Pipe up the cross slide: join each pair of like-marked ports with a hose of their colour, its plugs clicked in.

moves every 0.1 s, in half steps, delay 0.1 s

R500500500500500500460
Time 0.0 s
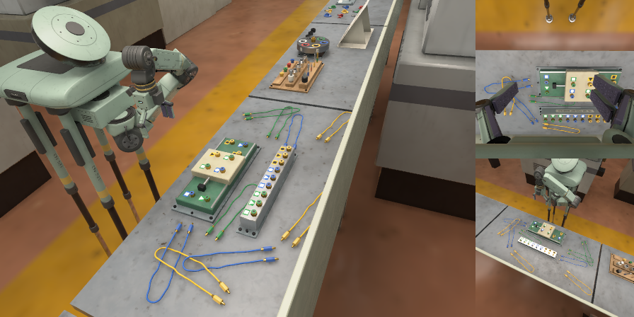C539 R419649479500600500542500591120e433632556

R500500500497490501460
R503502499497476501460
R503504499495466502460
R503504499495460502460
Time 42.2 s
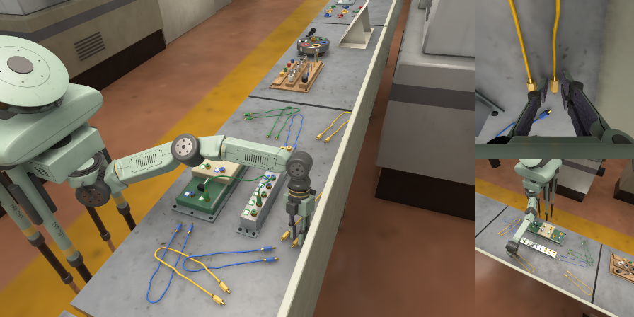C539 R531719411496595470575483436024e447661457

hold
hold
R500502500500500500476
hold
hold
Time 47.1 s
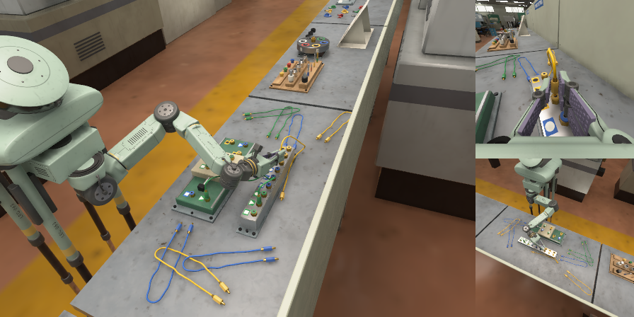C539 R522697488570523568570500428013e421660511

R502522501497500505500
R502524501
R501526503495500506500
R503530504494500508500
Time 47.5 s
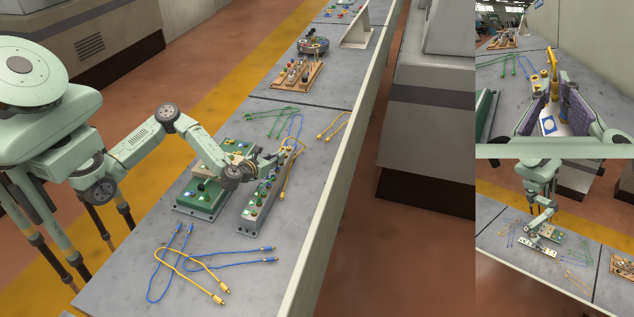C539 R522698488570523568570500428013e421661511

R503532504
R504532502495500509500
hold
hold
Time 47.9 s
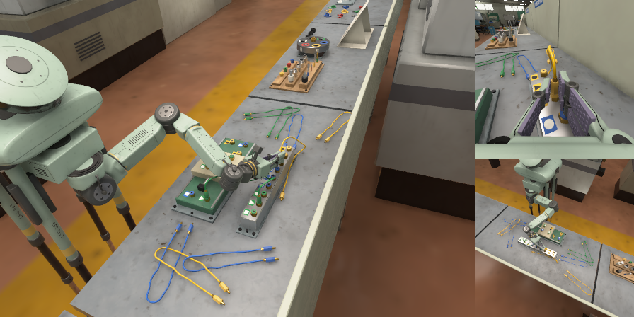C539 R522698488570524568570500428013e421662511

hold
hold
R501514503498500504500
R499504502499500502500
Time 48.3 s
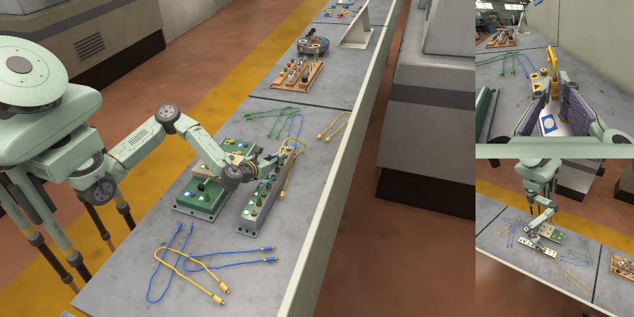C539 R522699488569525568570500428013e421662511

R499500502
R500496500498500499511
hold
hold
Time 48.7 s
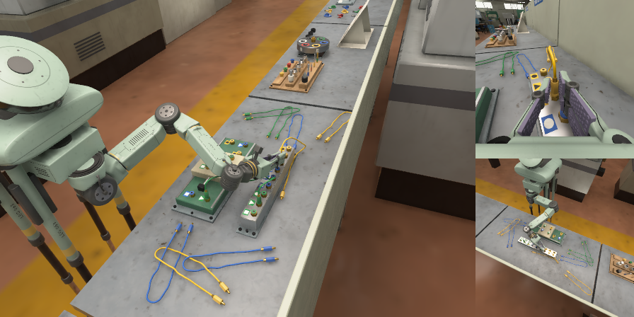C539 R522698488570525567570499428017e421661512

hold
hold
R496500498
R494500495
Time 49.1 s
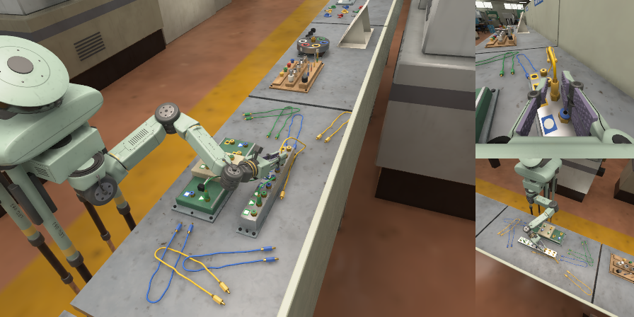C539 R522698488570525567570499428024e421661512

R488496489
R482492482
R476486476e499482493
R472480472
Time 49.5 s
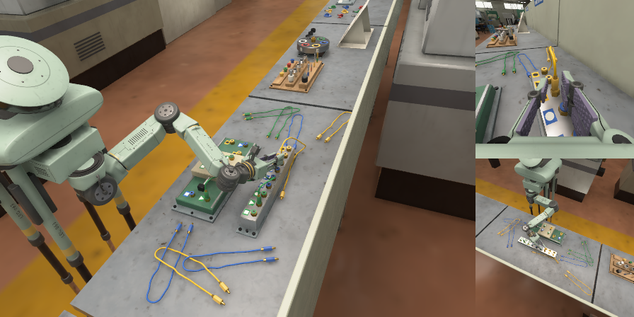C539 R518697485570525567570499428024e420659511

R474458473495498504500
R480434478489496508500
R488416485479494510500
R495408488470492514500
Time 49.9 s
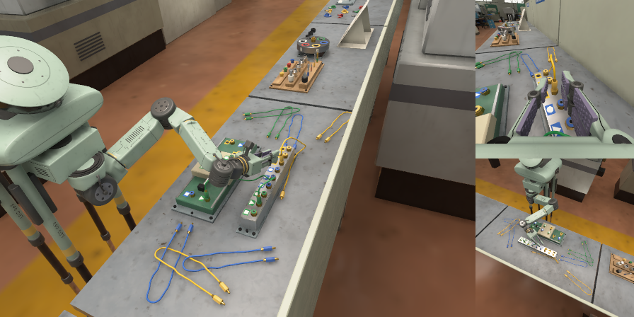C539 R514687480568531567571498429024e419655510

R500404491467490516500
R505408487468490517494
R513424471469490516500
R520452452469488516500
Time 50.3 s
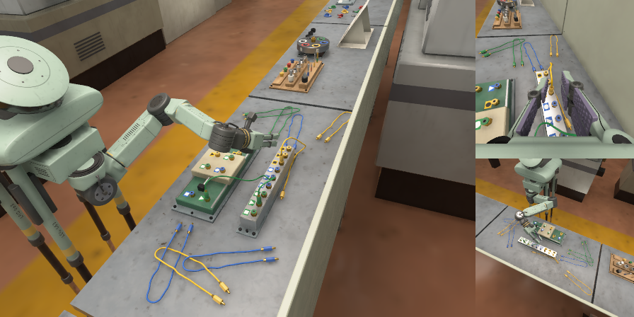C539 R514667477558554561576490436022e419649507

R520506454470486518500
R515554467471486517500
R513580480471486517500
R512582486473486517500
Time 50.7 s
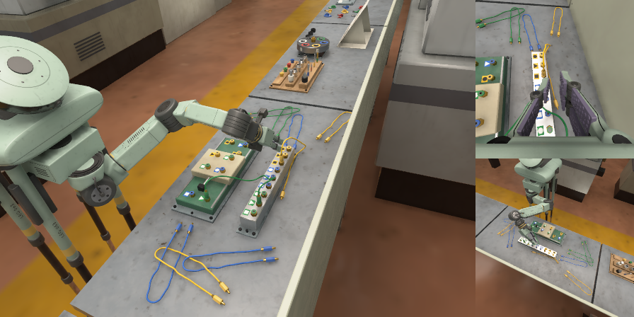C539 R518670469544574552584487447018e428650497

R509582487472486519500e524536488
R509584487472484519500e518524487
R512580481474482520500e525524474
R516576474476482521500e530524464
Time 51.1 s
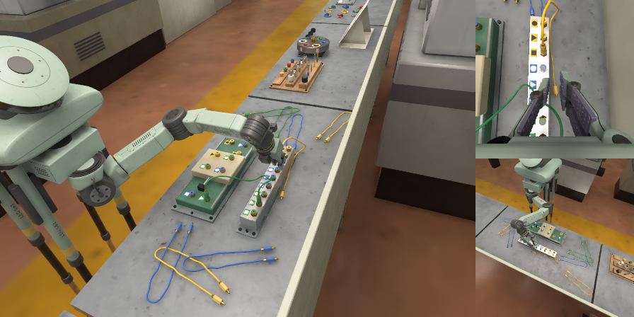C539 R520688466527588539591490459018e433657494

R514574473478484520500e527522465
R511572479479486518500e524528472
R509560487485490512500
R505548494492494507500
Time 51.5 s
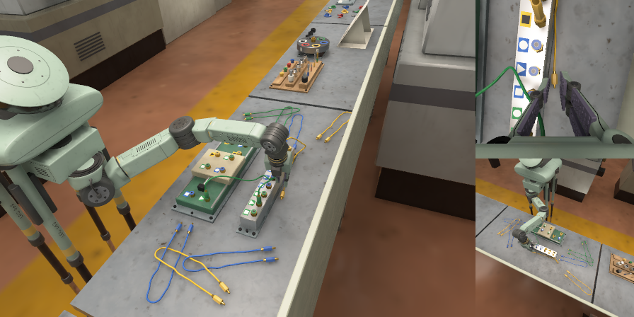C539 R523705460508596526596499472018e440664486

R501526498496498503500
hold
hold
hold
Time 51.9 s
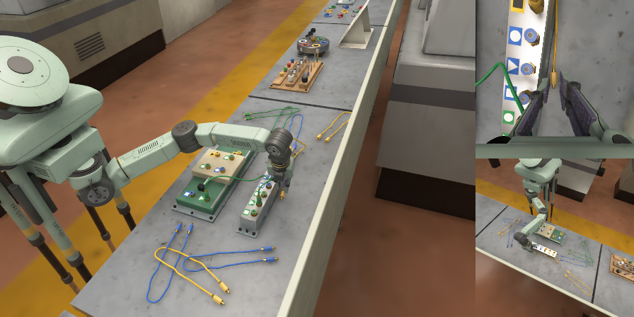C539 R523709460507597524596500473018e440666486

R503524504497500501500
R503546506
R502550505497500501500
R500536500
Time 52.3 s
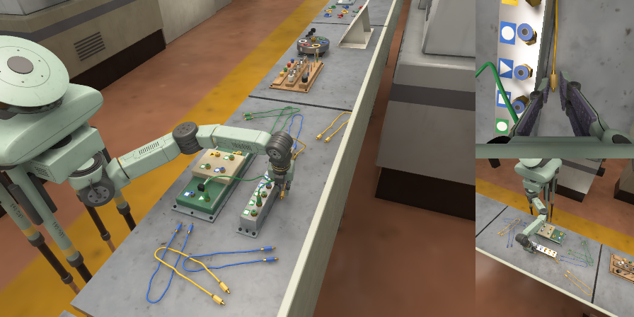C539 R524715461506597523596500473018e440669487

R498522499
R500514500
hold
hold
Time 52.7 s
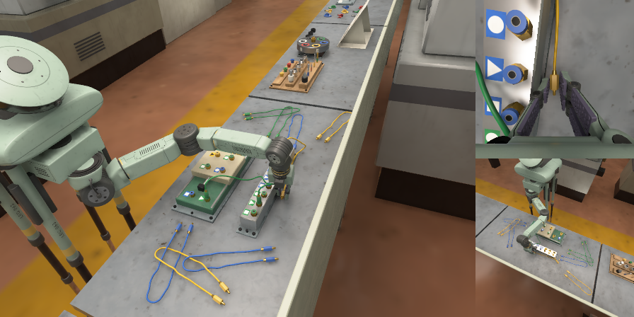C539 R523719461506597522596500473018e440671488

R500502500500500500482
R500502500
hold
hold
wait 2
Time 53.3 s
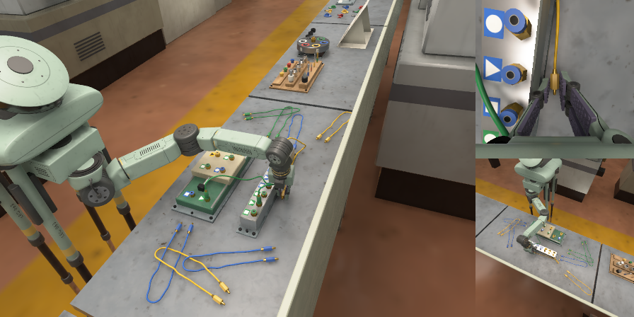C539 R523719461506597522596500473016e440672488

hold
hold
hold
hold
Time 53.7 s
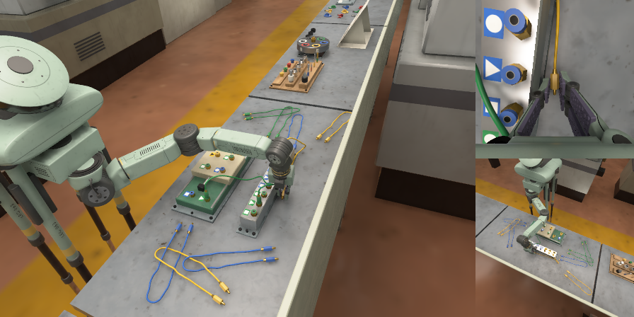C539 R523719461506597522596500473015e440672488

hold
hold
R500484496500504500500
R500466487500510500500
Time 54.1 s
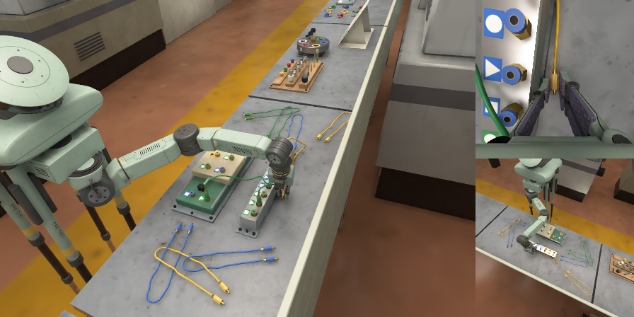C539 R523719461506597522596500472015e440671488

R500458462501518498500
R499466436501526498500
R502478413503528499500
R503490403503526499500
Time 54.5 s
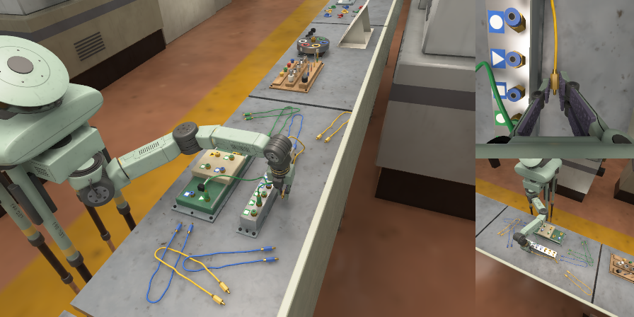C539 R523712453510597521592499461015e441668485

R502504409501522498500
R502510422500522500500
R501518442500520500500
R500524457501518498500
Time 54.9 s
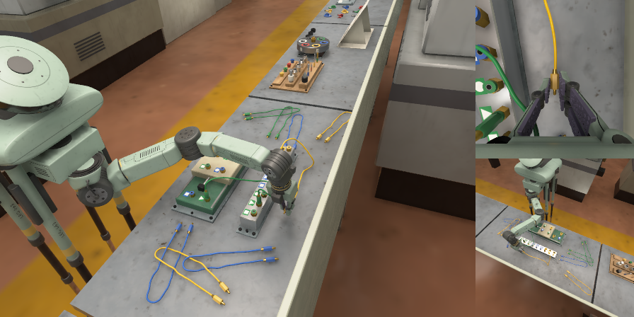C539 R524711434514597521584500445015e445667475

R499526472501516498500
R499524484501514498500
R499520493500508500500
R501516498
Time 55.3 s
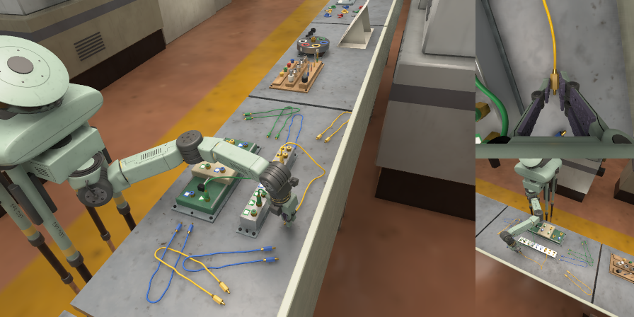C539 R524717427517597520576500435015e446670474

R501510498
R500504500500500500510
R500500500500500500509
hold
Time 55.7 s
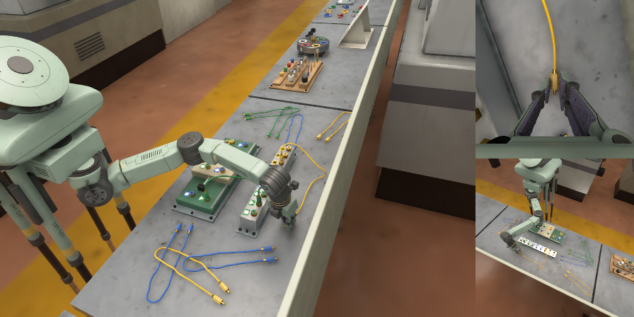C539 R524719427517597519576500435016e446671474

hold
R500498500
R500488500
R500474500
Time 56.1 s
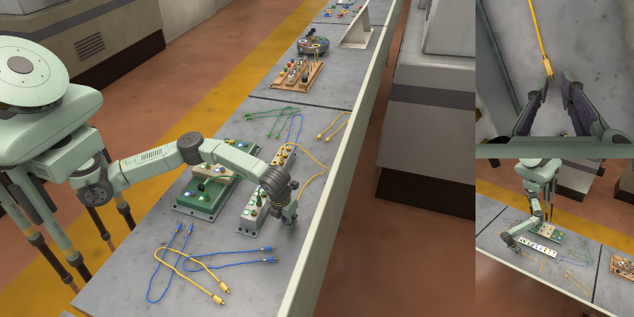C539 R524719427517597519576500435024e446670474

R499460502
R501452503
R502454501
R500466500
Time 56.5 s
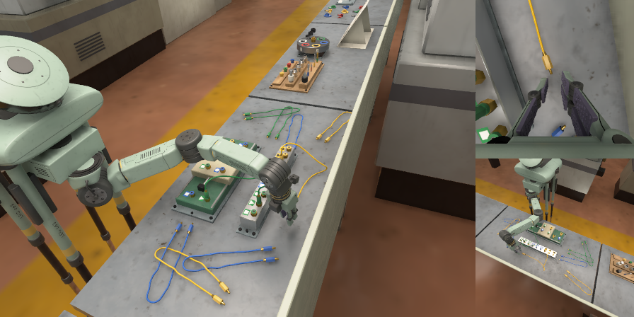C539 R524711427517597519576500435024e446667473

R500480500
hold
hold
hold
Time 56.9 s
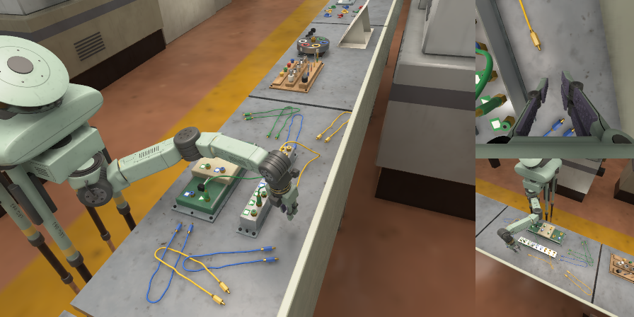C539 R524706427517597519576500435024e445664472

hold
hold
hold
R498478499497500501500
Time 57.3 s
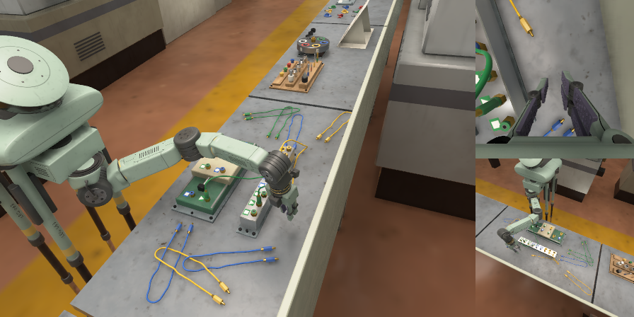C539 R524706427517597519576500435024e445664472

R498456499494502503500
R497442501485502508500
R498448504476504512500
R499460506469506516500
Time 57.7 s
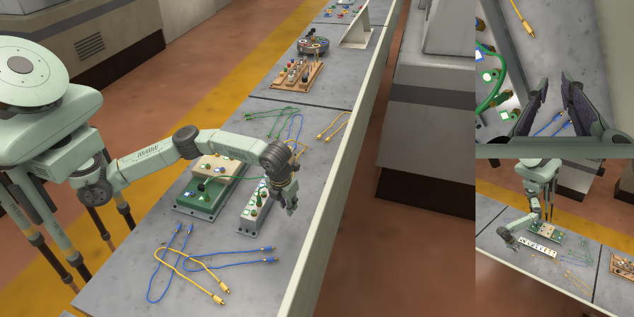C539 R524699427514598514575498434024e445661471

R499476506467506516500
R498490508469504516500
R497496510469504516500
R495500509468504515500
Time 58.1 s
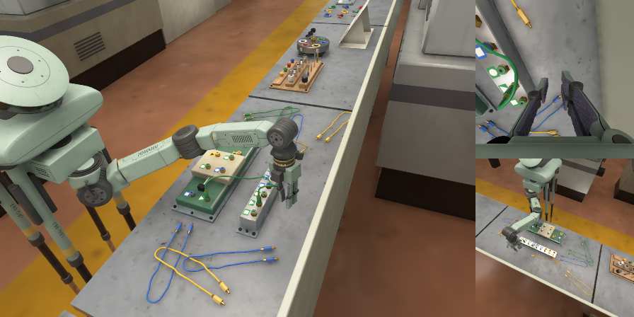C539 R523693429503600491573491432024e445662471

R495504509468504515500
R497510510468504515500
R498516508468506515500
R498526508468506513500
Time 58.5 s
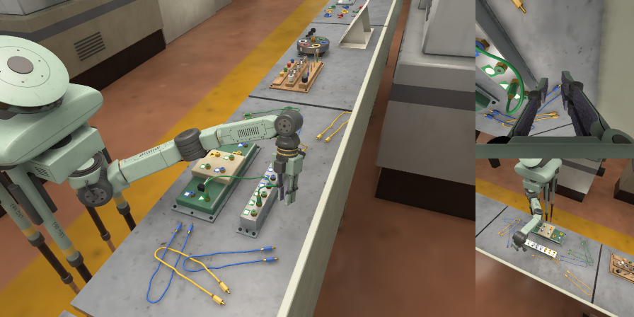C539 R522693431491594467572483433024e445666472

R499532506468504513500
R502542505468504515500
R504548502470504514500
R504550500480502508500
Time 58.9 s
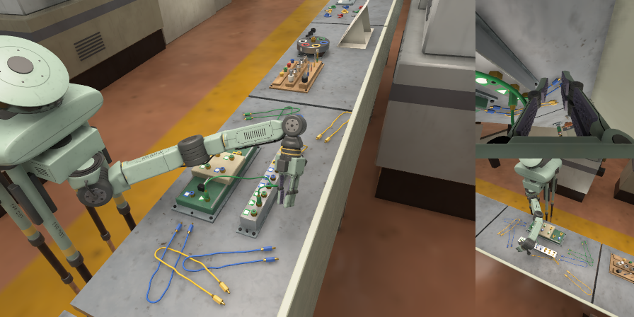C539 R523701432479580444572474436024e448674469

R504542497491502504500
R503524499
R501508498500500500500
hold
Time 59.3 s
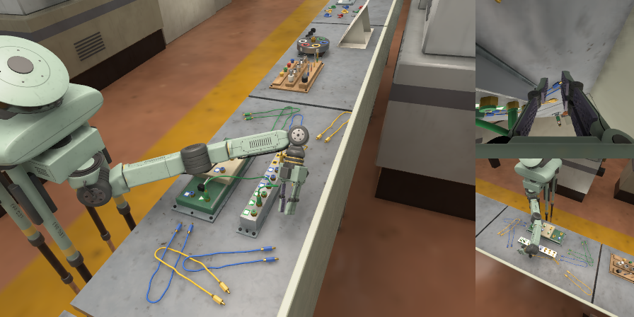C539 R523708432476575439572472437024e449677466

hold
R504466505498500486500
R506434510497500471500
R506416514498500465500
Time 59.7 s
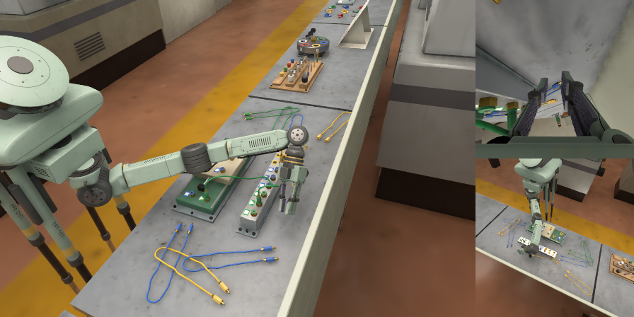C539 R524706432479576439571468437024e448677471

R507414513496500464500
R508414511497500462500
R506416514496500464500e476490546
R507414513494500463500
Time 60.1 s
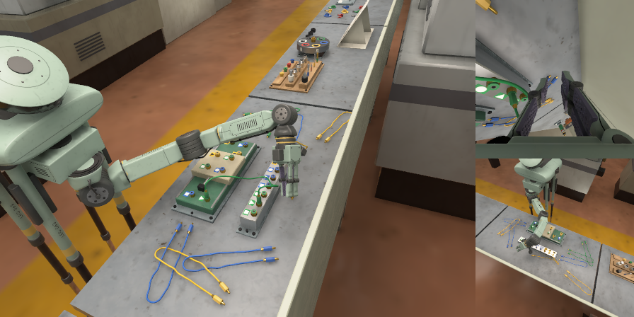C539 R525686435503578437558448438024e441673488

R507416513494500463500
R507416513496500464500
R507418513496500464500
R508422511497500467500
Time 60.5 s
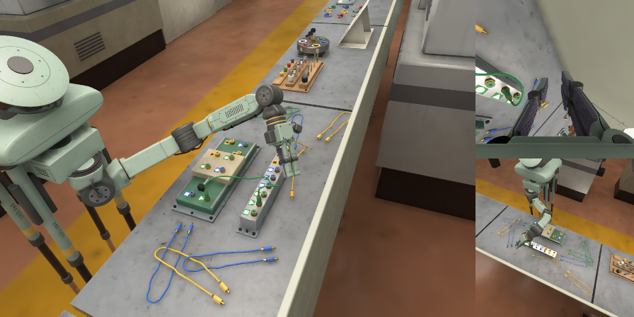C539 R526670438521573435544434439024e438671493

R506430510497500471500
R503458506498500483500
hold
hold
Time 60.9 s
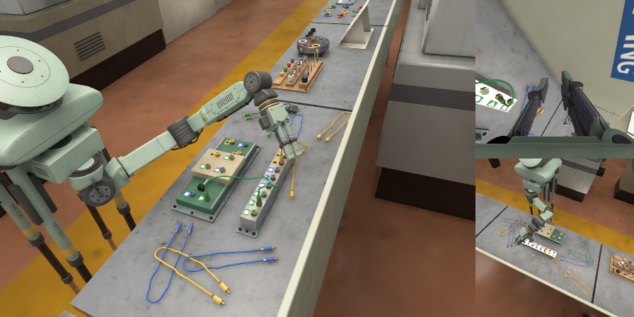C539 R528656440535566434530425441024e435668497

hold
hold
R500500500 B499502500
B498506500
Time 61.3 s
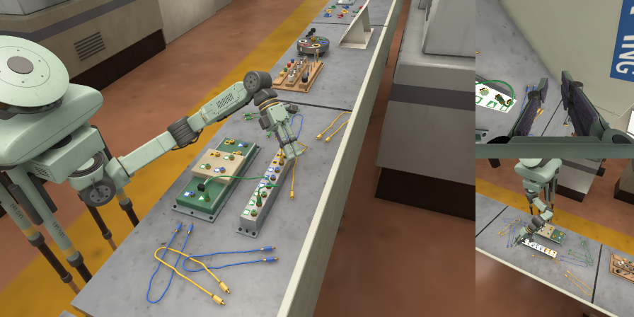C539 R528656440535566434530425441024e435668497

B497512500
B496517500
B495521500
B493525499
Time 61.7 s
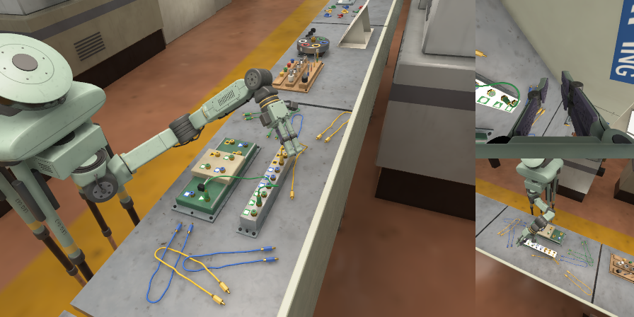C539 R529656445535566434530425441024e435668502

B492529499
B492532500
B491536500
B490538499
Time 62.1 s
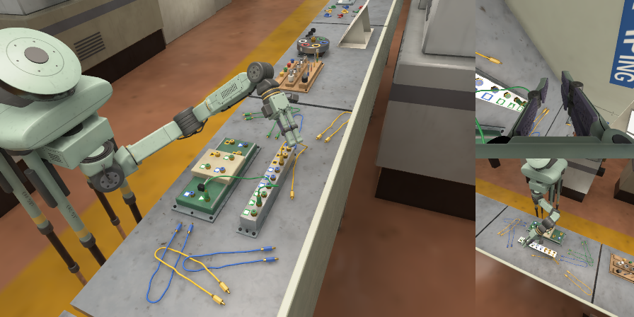C539 R531656460535566434530425441024e438668518

B489541499
B489542500
B489543500
B489544499
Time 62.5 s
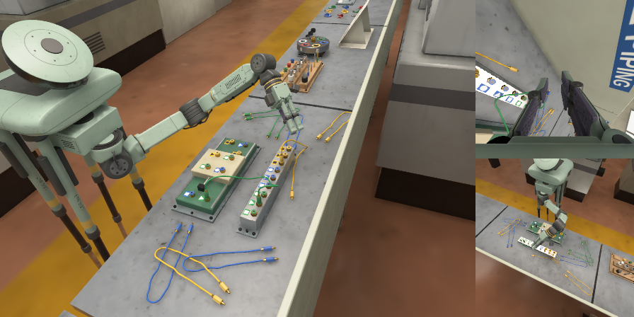C539 R535656478535566433530425441024e442668536

B489544499
B489544499
B489542500
B489541500
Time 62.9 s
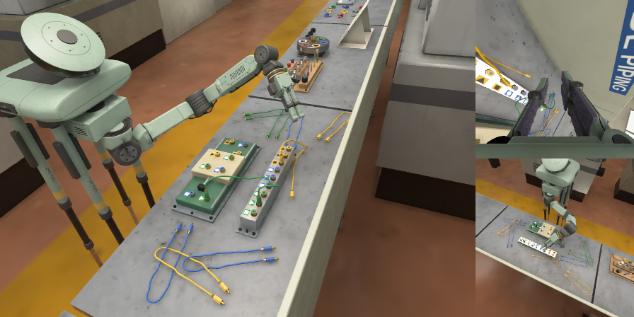C539 R538656496534566433529425441024e446668555

B490538500
B491536499
B492534499
B493531499
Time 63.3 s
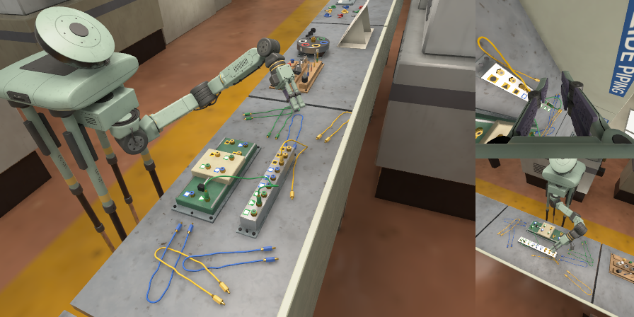C539 R541656510534566433529425441024e448668567

B493526500
B494521500
B495517500
B497513500
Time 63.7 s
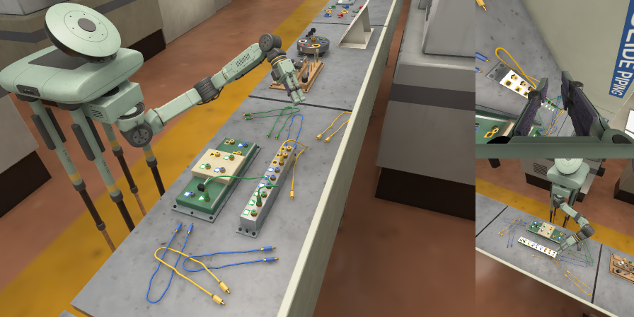C539 R543656522534566433529425441024e451668580

B498509500
hold
hold
hold
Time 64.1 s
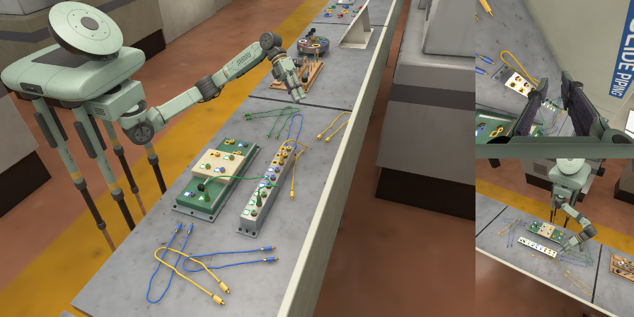C539 R544656524534566433529425441024e451668582

hold
hold
R494478499
R488458489500498504500
